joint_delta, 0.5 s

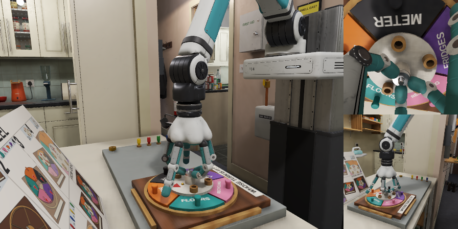R joints -21 54 95 0 30 -120, 576 194 79, 0 0 -100, -77 64 0, 19, tips 0 -17 131, 96 -31 143, 11 14 131, -10 14 131, -95 -31 143. Torso joints 838. Base. Camera 827 670 319, -39 -90 -16, -92 40 -3

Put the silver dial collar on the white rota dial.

R500500500500500500504t500498500i500500500m501501500r499501500l500500500 B500500500
